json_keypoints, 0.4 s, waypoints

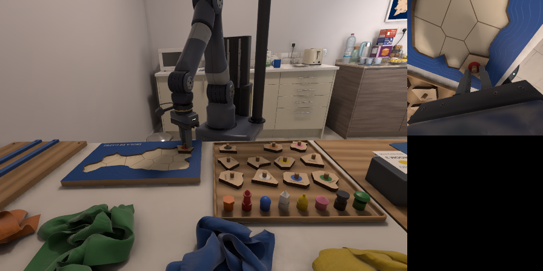R 383 3 845, 0 0 -100, -34 -94 0, 21. Base. Camera 944 394 1170, -80 -45 -40, -47 88 -4
{"arm": {"points": [383.9, 2.2, 964.5, 390.6, 22.1, 844.6, 376.4, -16.7, 844.5]}, "base": [0.0, 0.0, 0.000]}

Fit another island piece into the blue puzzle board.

{"arm": {"points": [374.6, 20.6, 994.5, 382.6, 44.0, 874.4, 365.3, -3.3, 874.6]}}
